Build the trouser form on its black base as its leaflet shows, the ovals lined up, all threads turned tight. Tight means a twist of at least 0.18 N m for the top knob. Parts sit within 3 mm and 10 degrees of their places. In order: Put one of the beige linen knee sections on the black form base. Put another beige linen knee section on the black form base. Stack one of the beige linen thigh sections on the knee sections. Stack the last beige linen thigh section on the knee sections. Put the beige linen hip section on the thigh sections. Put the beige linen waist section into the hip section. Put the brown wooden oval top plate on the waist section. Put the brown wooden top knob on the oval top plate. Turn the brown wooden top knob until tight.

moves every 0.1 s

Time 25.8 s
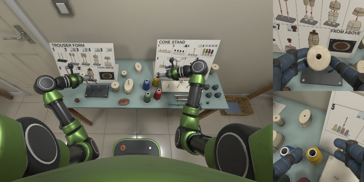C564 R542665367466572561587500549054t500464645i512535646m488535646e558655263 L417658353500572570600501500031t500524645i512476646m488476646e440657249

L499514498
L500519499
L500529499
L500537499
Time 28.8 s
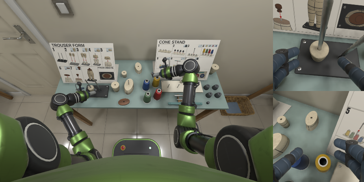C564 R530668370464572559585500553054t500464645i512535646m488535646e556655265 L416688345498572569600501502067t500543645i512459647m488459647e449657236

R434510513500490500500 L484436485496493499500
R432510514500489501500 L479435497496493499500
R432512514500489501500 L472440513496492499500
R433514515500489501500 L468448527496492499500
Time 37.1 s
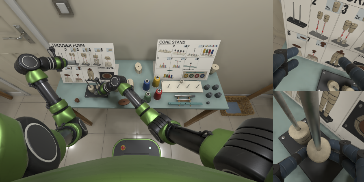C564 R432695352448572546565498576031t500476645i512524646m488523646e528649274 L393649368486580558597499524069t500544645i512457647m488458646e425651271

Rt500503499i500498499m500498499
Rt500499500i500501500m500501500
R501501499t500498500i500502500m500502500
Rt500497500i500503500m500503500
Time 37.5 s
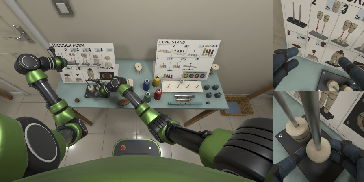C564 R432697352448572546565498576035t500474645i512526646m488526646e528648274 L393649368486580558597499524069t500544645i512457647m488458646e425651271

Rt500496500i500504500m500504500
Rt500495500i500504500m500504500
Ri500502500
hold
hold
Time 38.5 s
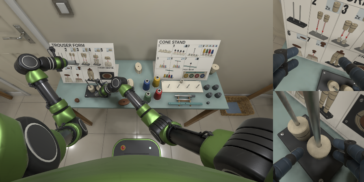C564 R434695351448572546565498576054t500464645i512534646m488534646e530650272 L393649368486580558597499524069t500544645i512457647m488458646e425651271

R526463497
R533455504499500499500
R541452511498500498500
R547453518
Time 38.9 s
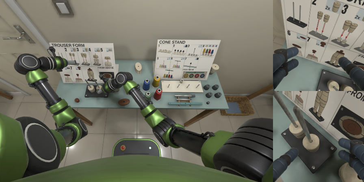C564 R443682351449573545565499576070t500456645i512542646m488542646e534651271 L393649368487580558597499524069t500544645i512457647m488458646e425651271

R552458523498500498500
R555464527498500498500
R559471529498500498500
R560477530498500498500
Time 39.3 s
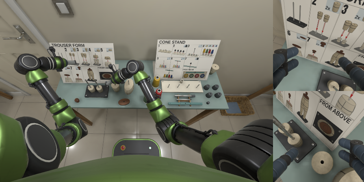C564 R460670359450575543564499576070t500456645i512543646m488543646e538651275 L393649368487580558597499524069t500544645i512457647m488458646e425651271

R559482529498500498500
R555484527
R544487521
R531489514499500499500
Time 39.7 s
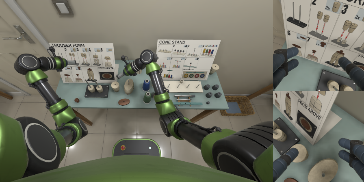C564 R477665368451577541564500577070t500456645i512543646m488543646e542649280 L393649368486580558597499524069t500544645i512457647m488458646e425651271

R518493508
hold
hold
R502499499
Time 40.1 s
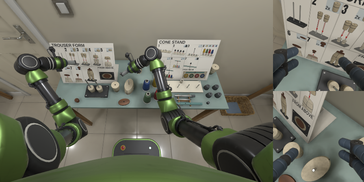C564 R481664370452577541564500577070t500456645i512543646m488543646e543648282 L393649368486580558597499524069t500544645i512457647m488458646e425651271

hold
hold
B500498500
B500493500
B500486500
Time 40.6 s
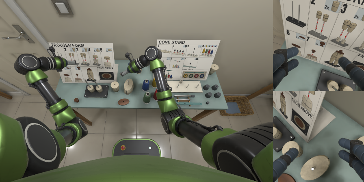C564 R482664370452578541564500577070t500456645i512543646m488543646e543648282 L394650368487581558597499524069t500544645i512457647m488458646e425651271

B500479500
B500471500
B500464500
B500458499
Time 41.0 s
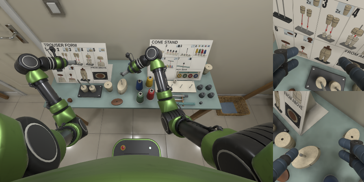C564 R482664370452577541564500577070t500456645i512543646m488543646e541648282 L394649368487580558597499523069t500544645i512457647m488458646e423651271

R501499499 B500452499
B500447500
B500442500
B500438499
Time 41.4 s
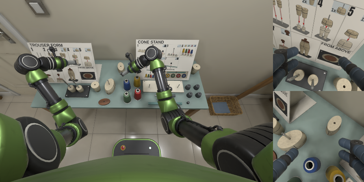C564 R482664370452577541564500577070t500456645i512543646m488543646e540648282 L394649368487580558597499524069t500544645i512457647m488458646e422651271

B500434499
B499432499
B499430500
B500429500
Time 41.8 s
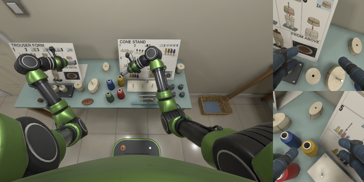C564 R481664370452577541564500577070t500456645i512543646m488543646e539648282 L393649368486580558597499524069t500544645i512457647m488458646e421651271

B500428499
B500429499
B500430499
B500432500
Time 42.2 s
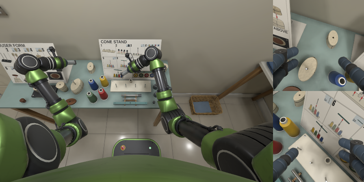C564 R481664370452577541564500577070t500456645i512543646m488543646e538648282 L393649368486580558597499524069t500544645i512457647m488458646e421651271

B500435500
B500439499
B500443499
B500448500
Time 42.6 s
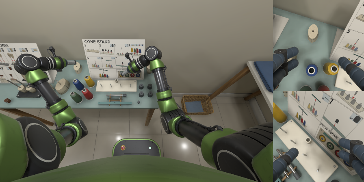C564 R481664370451577541564500577070t500456645i512543646m488543646e539648282 L393649368486580558597500524069t500544645i512457647m488458646e421651271

B500454500
B500460499
B500466499
B500472500
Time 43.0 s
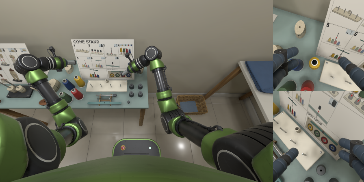C564 R481664370451577541564500577070t500456645i512543646m488543646e540648282 L393649368486580558597500524069t500544645i512457647m488458646e422651271

B500480500
B500487500
hold
hold
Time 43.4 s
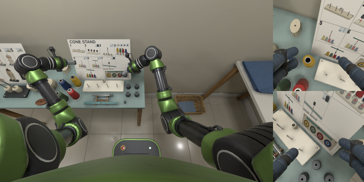C564 R481664370451577541564500577070t500456645i512543646m488543646e542648282 L393649367486580558597500524069t500544645i512457647m488458646e424651271

hold
hold
hold
hold
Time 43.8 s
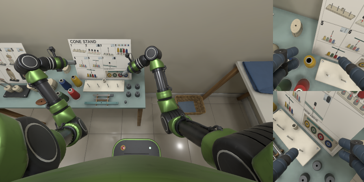C564 R481664370452577541564500577070t500456645i512543646m488543646e543648282 L393649368487580558597499524069t500544645i512457647m488458646e425651271

hold
hold
hold
R505502503
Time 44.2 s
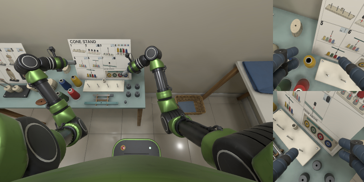C564 R481664370452577541564500577070t500456645i512543646m488543646e543648282 L393649368486580558597499524069t500544645i512457647m488458646e425651271

R512505509
R524510519
R535515529499500499500
R545519537
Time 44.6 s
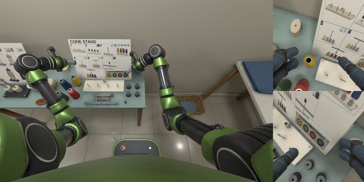C564 R489667377452578540564500577070t500456645i512543646m488543646e544647285 L393649368486580558597499524069t500544645i512457647m488458646e425651271

R550521542498500498500
R549525542
R543527540499500498500
R530526530
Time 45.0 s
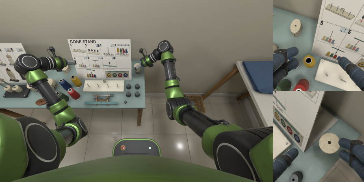C564 R503676390453579539564500577070t500456645i512543646m488543646e548642295 L393649367486580558597499524069t500544645i512457647m488458646e424651271

R517521520
R507514510500501499500
hold
hold
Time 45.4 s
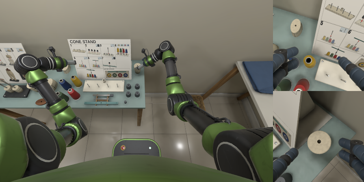C564 R506680394454580539564500577070t500456645i512543646m488543646e550639300 L393649367486580558597499524069t500544645i512457647m488458646e425651271

hold
hold
R499504501
R497509502
R494517505
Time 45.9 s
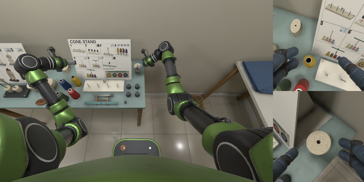C564 R505682395454580539565500576070t500456645i512543646m488543646e549638300 L393649367486580558597499524069t500544645i512457647m488458646e425651271

R492522506t500501500i500499500m500499500
R491524507500500500500t500505500i500496500m500496500
R491524506t500504500
R493520506t500505500i500495500m500495500
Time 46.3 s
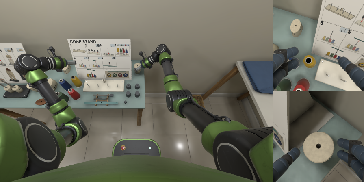C564 R502690398454580539565500576063t500460645i512540646m488539646e548636303 L393649367486580558597499524069t500544645i512457647m488458646e425651271

R495516505t500505500i500495500m500495500
R497510502t500505500i500495500m500495500
Rt500505500i500495500m500495500
Rt500505500i500495500m500495500
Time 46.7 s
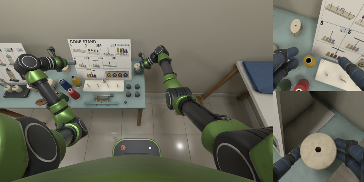C564 R501693399454580539565500576053t500465645i512534646m488534646e547634305 L393649367486580558597499524069t500544645i512457647m488458646e425651271

Rt500500501i500495500m500495500
Rt500499500i500501500m500496500
Rt500505499i500498500m500498500
Rt500512497i500494499m500496499
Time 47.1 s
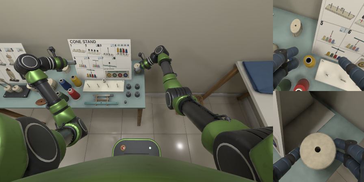C564 R501694399454580539565500576051t500465645i512533646m488532646e547634305 L393649367486580558597499524069t500544645i512457647m488458646e425651271

Rt500515497i500490499m500492499
Ri500490498m500491498
Ri500488498m500489498
Rt500512498
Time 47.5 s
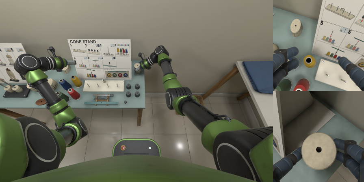C564 R501694399454580539565500576046t500468645i512532646m488531646e547634305 L393649367486580558597499524069t500544645i512457647m488458646e425651271

R501493499
R501484498
R500469492500504500500
R499456483500508500500
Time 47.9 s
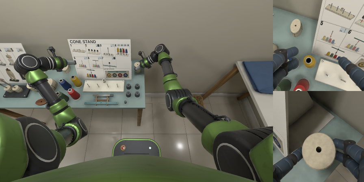C564 R501688398455580540566500575045t500469645i512531646m488530646e547635304 L393649367486580558597499524069t500544645i512457647m488458646e425651271

R497447471500513500500
R495443460500517500500
R493440457500520500500
R492437461500521500500
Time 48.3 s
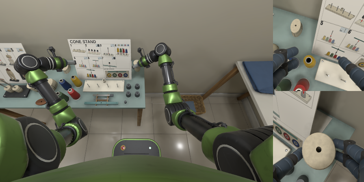C564 R500670387464580547579499562045t500469645i512531646m488530646e547645290 L393649367486580558597499524069t500544645i512457647m488458646e425651271

R491435474500520500500
R491438487500519500500
R493449494500515500500
R495463497500511501500
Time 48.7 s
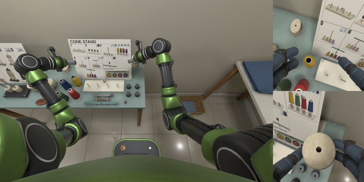C564 R497652383474580554589499545045t500469645i512531646m488530646e545647286 L393649368486580558597499524069t500544645i512457647m488458646e425651271

R498478497
hold
R501495498500501500500
hold
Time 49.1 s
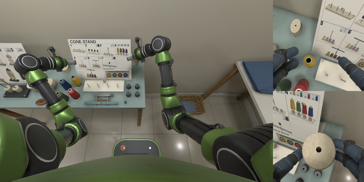C564 R497648382476580554591499541045t500469645i512531646m488530646e544646286 L393649368486580558597499524069t500544645i512457647m488458646e425651271

hold
hold
B500501500
B500505501
B500511502
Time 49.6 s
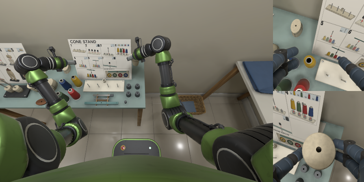C564 R496648382476580554591499541045t500469645i512531646m488530646e543646286 L393649367486580558597500524069t500544645i512457647m488458646e424651271

B499518503
B499523504
B499529505
B499534507
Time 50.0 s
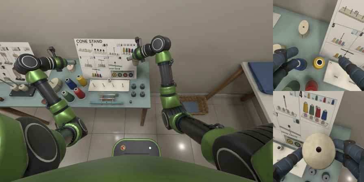C564 R496648382476580554591499541045t500469645i512531646m488530646e543646287 L393649367486580558597500524069t500544645i512457647m488458646e424651271

R499499499 B498539508
B498543508
B498548508
B498552510
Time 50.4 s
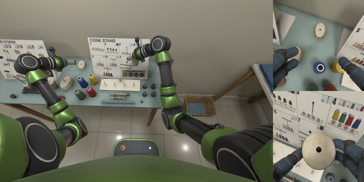C564 R496648382476580554591499541045t500469645i512531646m488530646e543646286 L393649367486580558597500524069t500544645i512457647m488458646e424651271

B498556511
B498559511
B497561511
B497563512
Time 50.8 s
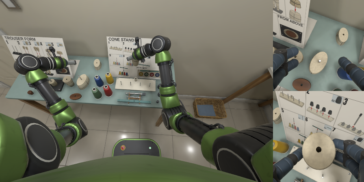C564 R496648382476581554591499541045t500469645i512531646m488530646e543646286 L393649367486581558597499524069t500544645i512457647m488458646e424651271

B497565512
B497567512
B497568513
B497568513
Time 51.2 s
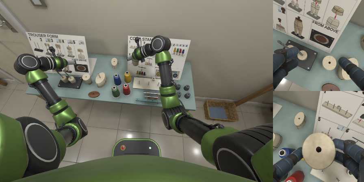C564 R496648382476580554591499541045t500469645i512531646m488530646e543646286 L393649367486580558597499524069t500544645i512457647m488458646e424651271

B497567513
B497566512
B497565512
B497563512
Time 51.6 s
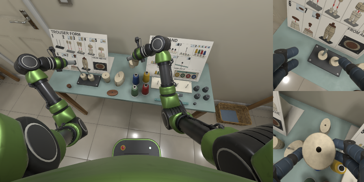C564 R497648382476581554591499541045t500469645i512531646m488530646e544646286 L393649367487580558597499524069t500544645i512457647m488458646e425651271

B497560511
B498557511
B498555510
B498551510
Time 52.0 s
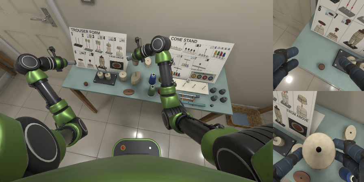C564 R497648382476580554591499541045t500469645i512531646m488530646e544646286 L393649367487580558597499524069t500544645i512457647m488458646e425651271

B498546509
B498542508
B498538507
B499532506
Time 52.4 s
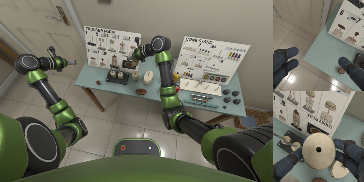C564 R497648382476581554591499541045t500469645i512531646m488530646e544646286 L394649367487580558597499524069t500544645i512457647m488458646e425651271

B499526505
B499521504
B500516503
B500510501
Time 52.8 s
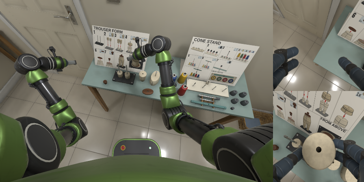C564 R497648382476581554591499541045t500469645i512531646m488530646e544646287 L394649368487580558597499524069t500544645i512457647m488458646e425651271

hold
hold
hold
R497498499500501500500
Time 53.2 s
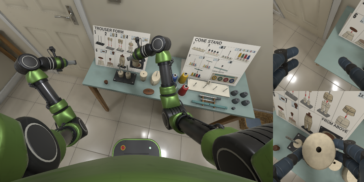C564 R497648382476580554591499541045t500469645i512531646m488530646e543646286 L393649368486580558597500524069t500544645i512457647m488458646e424651271

R490497499500503500500
R482495499501506500500
R477494499501509500500
R479496499501509500500
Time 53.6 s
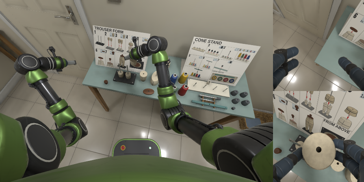C564 R492647382479580556593499536045t500469645i512531646m488530646e541646286 L393649367486580558597499524069t500544645i512457647m488458646e425651271

R484499499501507500500
R491501499
R496501499501502501500
hold
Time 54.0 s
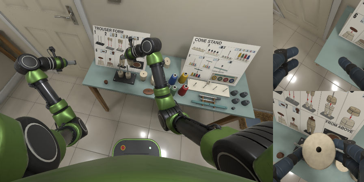C564 R488647383483580557595499531045t500469645i512531646m488530646e539646286 L393649368486580558597499524069t500544645i512457647m488458646e425651271

hold
hold
R501499499500500500500
R500500499
R497500499
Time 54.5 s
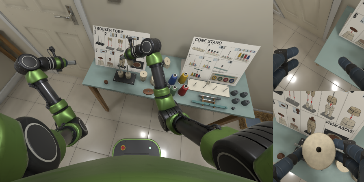C564 R488648383482580558595499530045t500469645i512531646m488530646e539646285 L393649368486580558597499524069t500544645i512457647m488458646e425651271

R492501498
R487503498
R484505498500501500500
R488508498
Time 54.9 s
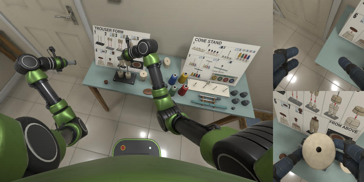C564 R484649382483580558595499530045t500469645i512531646m488530646e538646285 L393649367486580558597499524069t500544645i512457647m488458646e425651271

R493510498
R498512498
R500513499
R501520499
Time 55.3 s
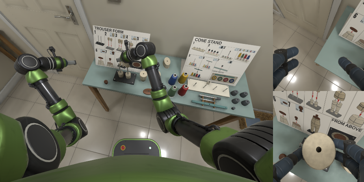C564 R482653382483580558596499530045t500469645i512531646m488530646e537647284 L393649368486580558597499524069t500544645i512457647m488458646e425651271

R501528499
R501539499
R501545499
R501547498
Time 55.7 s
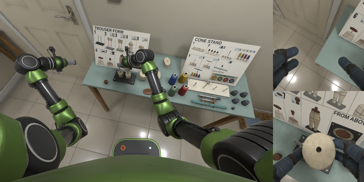C564 R482665382483580558596499530045t500469645i512531646m488530646e539649280 L393649368486580558597499524069t500544645i512457647m488458646e425651271

R501544498
R501534498
R501524499t500507499i500492499m500493499
R501513499t500502500i500497500m500497500
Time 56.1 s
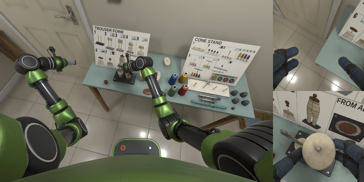C564 R482676382483580558596499530045t500469645i512531646m488530646e540650277 L393649368486580558597499524069t500544645i512457647m488458646e425651271

Rt500499500i500501500m500501500
Rt500498500i500502500m500502500
Rt500497500i500503500m500503500
Rt500497500i500504500m500504500
Rt500493500i500507500m500506500
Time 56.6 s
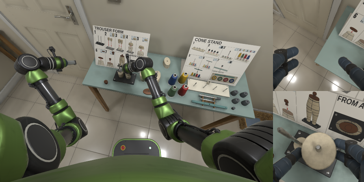C564 R482677382483580558596499530052t500465645i512535647m488534647e540650277 L393649368486580558597499524069t500544645i512457647m488458646e425651271

Ri500505500
Rm500504500
hold
hold
hold
